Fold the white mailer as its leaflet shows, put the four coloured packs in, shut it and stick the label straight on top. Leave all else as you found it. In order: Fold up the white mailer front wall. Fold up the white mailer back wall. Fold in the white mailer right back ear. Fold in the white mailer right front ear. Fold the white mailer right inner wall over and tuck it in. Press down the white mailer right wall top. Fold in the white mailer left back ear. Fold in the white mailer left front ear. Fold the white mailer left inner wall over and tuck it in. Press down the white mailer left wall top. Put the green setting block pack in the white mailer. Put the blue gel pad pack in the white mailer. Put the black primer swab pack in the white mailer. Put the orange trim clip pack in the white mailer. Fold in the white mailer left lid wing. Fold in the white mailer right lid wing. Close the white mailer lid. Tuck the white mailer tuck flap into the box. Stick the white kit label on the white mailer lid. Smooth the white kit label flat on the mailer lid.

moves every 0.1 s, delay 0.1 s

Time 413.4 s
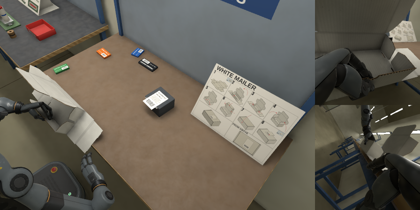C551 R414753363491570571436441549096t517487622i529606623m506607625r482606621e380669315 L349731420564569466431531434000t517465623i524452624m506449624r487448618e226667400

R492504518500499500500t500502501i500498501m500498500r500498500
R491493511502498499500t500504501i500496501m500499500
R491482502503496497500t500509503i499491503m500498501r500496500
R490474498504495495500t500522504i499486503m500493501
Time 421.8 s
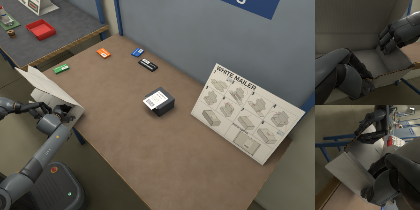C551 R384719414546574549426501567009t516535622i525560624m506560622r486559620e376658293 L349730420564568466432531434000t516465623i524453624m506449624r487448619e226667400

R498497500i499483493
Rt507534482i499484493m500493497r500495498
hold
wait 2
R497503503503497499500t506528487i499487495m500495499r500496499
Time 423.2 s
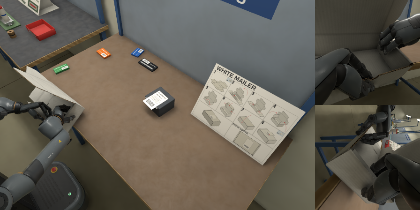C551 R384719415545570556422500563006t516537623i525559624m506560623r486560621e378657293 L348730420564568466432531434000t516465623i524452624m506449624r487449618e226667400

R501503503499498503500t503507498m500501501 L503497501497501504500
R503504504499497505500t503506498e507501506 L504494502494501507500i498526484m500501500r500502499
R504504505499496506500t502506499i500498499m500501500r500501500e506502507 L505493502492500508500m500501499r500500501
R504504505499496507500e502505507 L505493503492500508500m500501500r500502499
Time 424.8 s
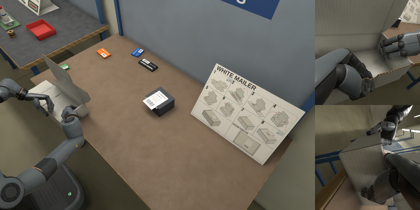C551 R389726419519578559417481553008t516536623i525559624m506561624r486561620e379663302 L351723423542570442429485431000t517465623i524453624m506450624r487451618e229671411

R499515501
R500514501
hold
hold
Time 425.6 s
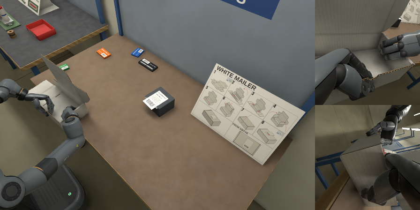C551 R388727419517581557418480553009t515534623i525558624m506561624r486560620e381663303 L351723423542570442429485431000t517465623i523453624m506450624r487451618e229671411

Rt500499500i500503500m500503500r500503500
Rt500498500i500504500m500504500r500504500
Rt501490500i501509501m500509501r499509500
Rt502488500i501509501
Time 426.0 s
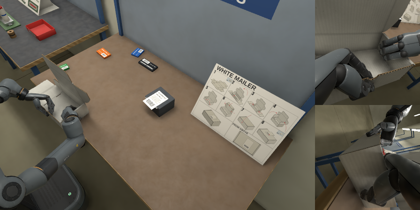C551 R388727419518580558417480553016t515531624i525562624m506564624r486564620e380663302 L352723423542570442429485431000t516465623i524453624m506449624r487450618e229671411

Rt502491500
Rt501498500i500503500m500501500
hold
Ri500501500
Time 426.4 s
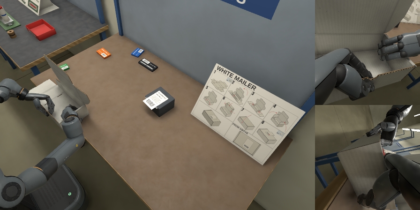C551 R388727419518580558417480553034t517521624i526571624m506572625r485571620e380663302 L352723423542570442429485431000t516465623i523453624m506449624r487450618e229671411

hold
L500500500
hold
R500498500t500498500i500503500m500503500r500503501
R500487500495500501500t500497500i500504500r500504501
R499475499489501502500i500502500r500503500
R499469500485502503500t500496500i500504500m500504500r500504500
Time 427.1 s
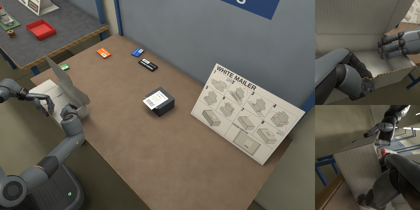C551 R388723419518582554418482554038t517520624i526574624m506574625r485574621e382661302 L352723423542570442429485431000t516465623i523453624m506449624r487450618e229671411

R499471500484503504500t500498500i500502500m500502500r500502500
R500473500483504504500t500496500i500504500m500504500r500504500
R500476499482505505500t500498500i500502500m500502500r500502500
R503481495482504507500t500497500i500503500m500503500r500503500
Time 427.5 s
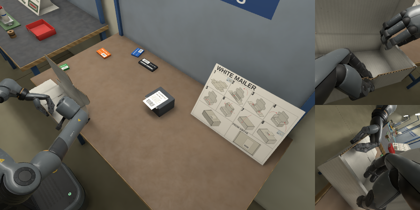C551 R387711418516594532421493561045t517516624i526578624m506578625r485578621e398648305 L352723423541570442429485431000t516465623i523453624m506449624r487450618e229671411

R505486490483503508500
R508490486484503509500
R509494486485503510500
R506503490490502507500
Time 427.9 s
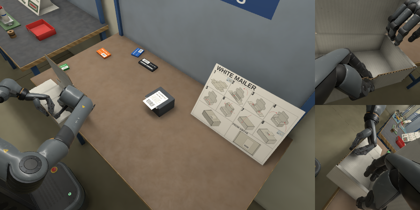C551 R389706412505600507425499566049t517514624i527580624m506580625r484580621e405642310 L352723423541570442429485431000t516465623i523453624m506449624r487450618e229671411

R502511495495501504500
R500515498
R500515500
R499514501
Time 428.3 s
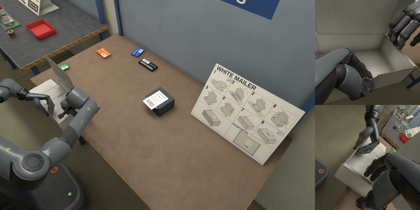C551 R390711410500600500426500567049t517514624i527580624m506580625r484580621e405643312 L352723423541570442429485431000t516465623i523453624m506449624r487450618e229671411

R499512501
R500508500
hold
Ri500499500
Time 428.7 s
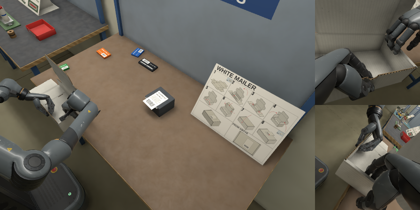C551 R390714410500600500426500567050t517514624i527581624m506580625r484580621e404645313 L352723423541570442429485431000t516465623i523453624m506449624r487449618e229671411

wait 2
R500492500i500498501
R499484500
R499481499500501500500i500498500
R499483497500503500500
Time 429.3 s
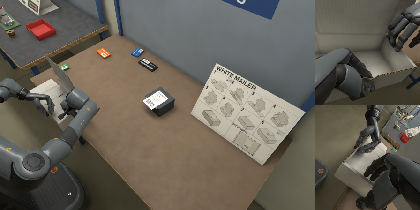C551 R390711410500600500426500567050t517514624i527580625m506580625r484580621e405643313 L352723423541570442429485431000t516465623i523453624m506449624r487449618e229671411

R500488491500505500500i500501500
R500492487500507500500i500501500
R500496491
R500499497
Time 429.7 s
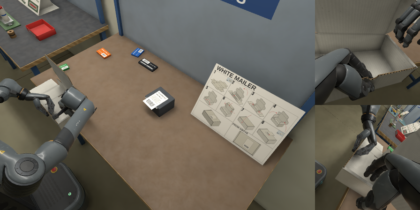C551 R390705406500600500431500573050t517514624i526579625m506580625r484580621e405639308 L352723423541570442429485431000t516465623i523453624m506449624r487449618e229671411

hold
hold
R501507502
R502513503
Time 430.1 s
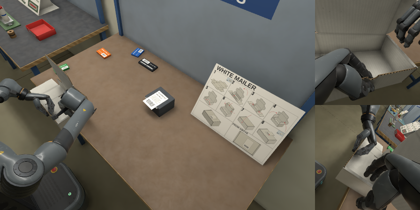C551 R390706406500600500431500573050t517514624i527579625m506580625r484580621e405638307 L352723423541570442429485431000t516465623i523453624m506449624r487449618e229671411

R502515503
R501513501
R500512500
R500514499
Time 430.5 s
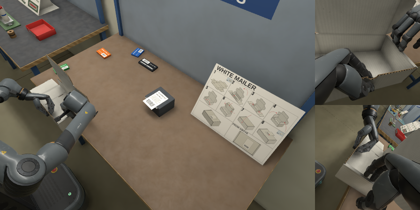C551 R390710408500600501431499573049t517514624i526579625m506578623r484580621e404641308 L352722423542570442429485431000t516465623i523453624m506449624r487449618e229671411

R501513498i500501500
Ri500502500m500504503
R502512497i500503500m500505504
hold
Ri500504500m500506505
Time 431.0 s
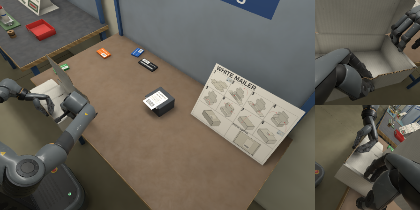C551 R390711408499600503431497573047t517514624i526578624m506577622r484580621e403642308 L352722423542570442429486431000t516465623i523453624m506449624r487449618e229671411

Rm500507505
Ri500501500m500509505
R503514496i500499500m500510506
R504515496496501499500i500498500m500511506
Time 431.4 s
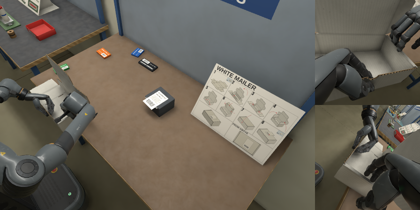C551 R390711408499600503431497573049t517514624i527582624m506576622r484580621e403642308 L352722423542570442429486431000t516465623i523453624m506449624r487449618e229671411

Rm500511506 Li498525485
R504513496m500512506
R503504497m500513506
R501493499
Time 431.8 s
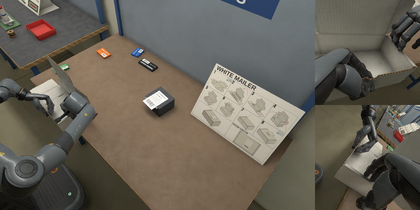C551 R390710408499600503432497573049t517514624i527580624m506578624r484580621e403642308 L351722423542570442429486431000t516465623i523453624m506449625r487449618e229671411

R492490510497501499500m500511504
R482490522499503500500t500499500i500501500m500501499r500501500e503507516
R474493530500504500500m500494497
R471497534501504500500t500502500i500499500m500513496r500505500
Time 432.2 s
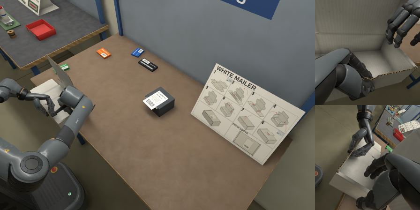C551 R385707413499600501434499575054t517513624i527580624m506587628r484580621e405642311 L352723423541570442429485431000t516465623i523453624m506449625r487449618e229671411

R470499536501504501500t500499500i500501500m500496498r500501500
R472500533501504501500m500492498r500499500
R482500521i500501500
hold
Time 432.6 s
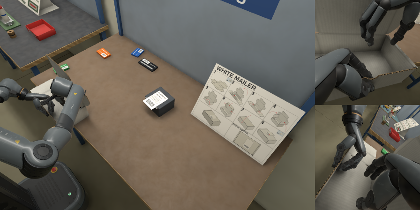C551 R373706427499600501438498578053t517513624i527581624m506583625r484582621e405648323 L352722423541570442429485431000t516465623i523453624m506449625r487449618e229671411

Rm500499500
hold
hold
hold
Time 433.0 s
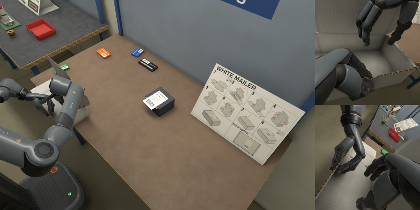C551 R373706428499600502438498579052t517512624i527581624m506581624r484581621e405649325 L352723423541570442429485431000t516465623i523453624m506449625r487449618e229671411

R500519500
R500538500500501500500
R499547500
R499543500 Lt507466484r500504498
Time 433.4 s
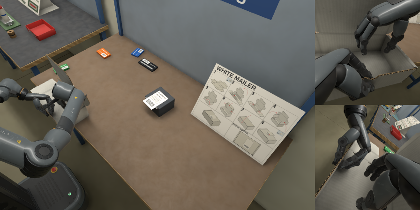C551 R372717428498600502439498579052t517512624i527581624m506581624r484581621e403652325 L352723423541570442429485431000t516465623i523453624m506449625r487449618e229671411

R499533500
R500521500
R500515500
R500513499
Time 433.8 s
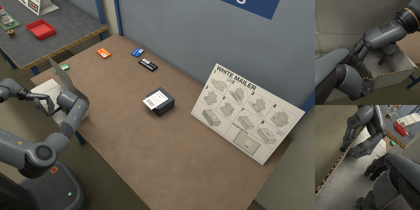C551 R372729428498600502439498579052t517512624i527581624m506581624r484581621e399658327 L352722423541570442429485431000t516465623i523453624m506449625r487449618e229671411

R501513498
R501514498t500503500 L500501500t505474490i498519490r500503499
L499501502501499499500t502491497i499507497m500501499r500501500
L497501503503499497500t500501500i500499500m500499500r500499500
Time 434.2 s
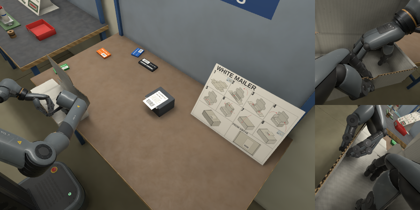C551 R372729429499600501439499579055t517510623i527581624m506580624r484581621e399658328 L351722423542570442429486431000t516465623i524452624m506449625r487448618e229671412

Rt500505501 L497501504503499497500t500501500m500499500
L497501504t500502500i500499500m500498500r500498500
Rt500505501 L499501503501500500500t500502500i500499499m500498500r500498500
Rt500506501 Lt500505500i501493500m500493500r499494500
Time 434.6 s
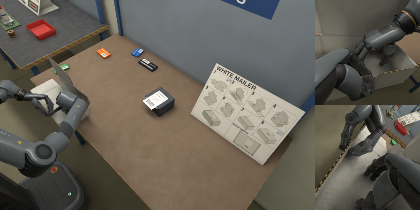C551 R372729429500600501439499579054t517510624i527581624m506581624r484581621e399658328 L350723424545571445429491430003t517467623i524449625m506447625r487446619e228670410

Ri500500501m500501501 L502500501t500509500i502483500m500487500r499489501
Rt500505500i500498500m500500501 L501499501t500501500i501491500m500496500r500495502
Rt501508499i500496500m500498500 L499496504t500503500i501492500m500495500r499492502
Rt501512498i500494499m500497499 L496492509t500502500m500496500r499494501
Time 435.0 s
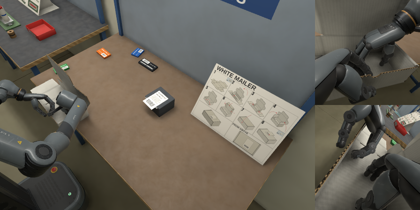C551 R372729429500600501439499579054t517510624i527580625m506581625r484581621e399658328 L350722424545571446429491430019t517473623i525437624m506438625r486438620e227669410

Rt501512499 L488482518500501500500t500509500i501492500m500490500r499489500
Rt501511500i500496500m500499500 L481474526501502500500t500502500i500498500m500497500r500497500
Rt500509500i500498500 L482479530505507500500t500506500i501494500m500494500r499494500
Rt500506500i500500501m500501500 L488489531508512501500t500502500i500497500m500497500r500497500
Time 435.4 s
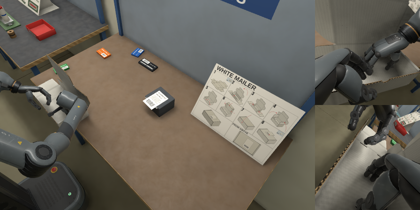C551 R372729428499600501439499579051t517511623i526578624m506578624r484581621e399658328 L344714432544572446427493432030t517478623i526431624m506431625r485429621e221665416

Rt500505500m500501500 L492496532510514501500t500508500i501492500m500492500r499492500
Ri500501500m500502500 L494499531510515501500t500503500i500497500m500498500r500498500
Rt500505500 L493500531511516501500t500507500i501494500m500494500r499494500
Rt500504500i500502500 L493501532511516501500t499502500i500497500m500497500r500497500
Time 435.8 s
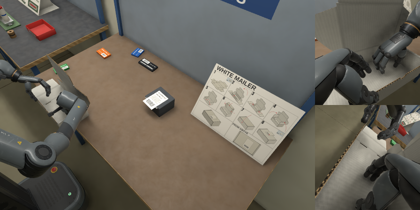C551 R372729428499600501439498579052t517511623i526578624m506580624r484581621e399658328 L339712444531580449414501449045t518486624i526425624m506425625r485423621e217657440

Rt500503501 L493501532511515501500t498507500i501493501m500492500r499492500
L493501532511515501500t497503500i500497501m500497500r500497500
L493501532512516501500t496508499i501493500m500493500r499493500
L494501532512516501500t496505499i500496499m500496500r500496500
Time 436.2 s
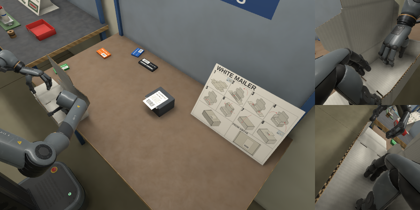C551 R372729429500600501439499579052t517510623i526578624m506580624r484581621e399658328 L335711456519588457405507471059t518494624i527418625m506418625r484416621e219642461

L494501531511516501500t498508500i501492500m500492500r499492500
L494500530511516501500t501502500i500496500m500496500r500496500
L493499530512515501500t502505500i501492500m500492500r499492500
Rt500503500 L493499529511515502500t501502500i500495500m500495500r500496500
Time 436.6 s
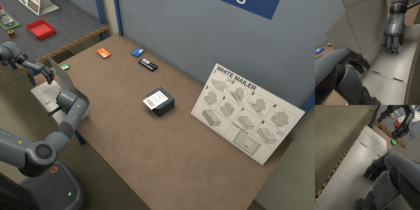C551 R372729429500600501439499579052t517510623i526577624m506580624r484581621e399658328 L332712469510595470400509496073t516500623i527411625m506411625r483409621e226626475

Ri500503500 L493500529511516502500t500507500i501491500m500491500r499492500
L494500528511516501500t500501501i500497500m500497500r500498500
L493500528511516501500t500505500i501494500m500493500r499494500
L492500528511516502500m500496500r500497500
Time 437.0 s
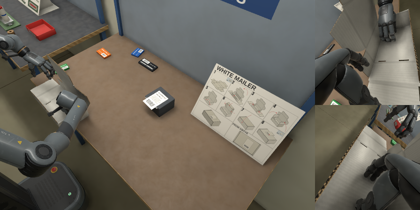C551 R372729429499600501439499579053t517510623i526578624m506580624r484581621e399658328 L328711481503599484402506520086t516505624i528402625m506403625r483402621e229621479

L493500529511516502500t501507498i501493498m500491499r499492500
L493501526510515501500
L497501517507509501500m500496500
L500501507503503501500
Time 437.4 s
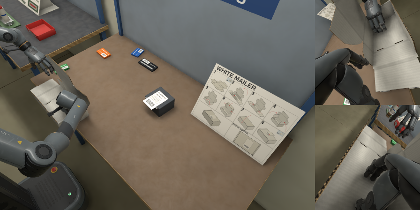C551 R372729429500600501439499579053t517510623i526578624m506580624r484581621e399658328 L324711492500600499409501542096t517512622i529398625m506394624r482393621e231620480

hold
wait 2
L502501502
L503502502
L503502502
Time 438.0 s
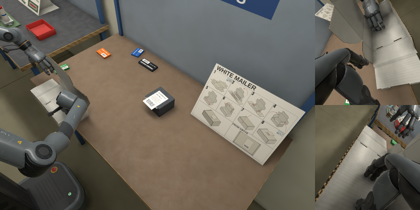C551 R372729429500600501439499579053t517510623i526578624m506581624r484581621e399658328 L324711492499600501409499542096t517513622i529398625m506393625r482393621e231620480

hold
hold
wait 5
Lt511494502i501491497m500498500
Lt541469500i502480491m500489498r499495498
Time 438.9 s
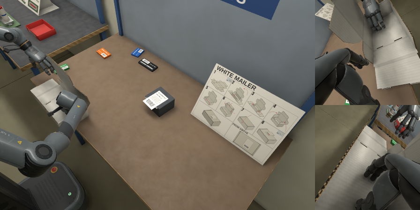C551 R372729429500600501439499579053t517510623i526578624m506581624r484581621e399658328 L324711493500600500409499542096t518513622i529398625m506393625r482393621e231621480

Lt558439485i504466479m500479494r498485493
Lt544417465i503471479m500467486r498476488
Lt502416454i502483485m500470483r497475484
Li501493493m500483488
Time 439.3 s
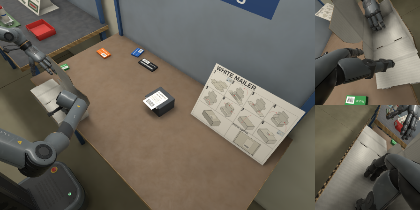C551 R372729429500600501439499579053t517510623i526578624m506581624r484581621e399658328 L324711493500600500409499542060t583439599i532364604m506363615r480372612e231621480

Lt482476486i500496496m500491492r499490491
Lt492494498i500498497m500500501r499494494
Lt493503507i499508507m500533518r501513510
Lt489510514i498515512m500588511r507568518
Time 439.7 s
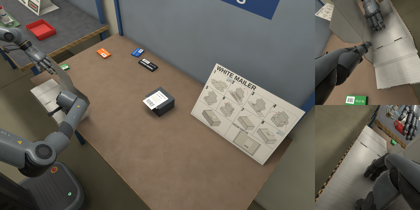C551 R372729429500600501439499579053t517510623i526578624m506581624r484581621e399658328 L324711493500600500409499542027t563401576i533361601m506353608r478359600e231621480

Lt482517515i497525517m500601466r509599485
Lt479517512i498521513m500565440r506577448
Lt484511505r502532445
Lt491506501i499505503m500501482
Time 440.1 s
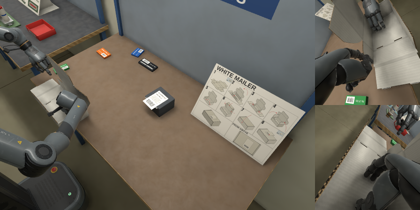C551 R372729429500600501439499579053t517510623i526578624m506581624r484581621e399658328 L324711493500600501409499542000t542418594i530387619m506460574r487462576e231621480

Lt497504501i500502501m500500495r500500491
L502502502t498502501r500500497
L506516511502499505500
L512532521504498510500
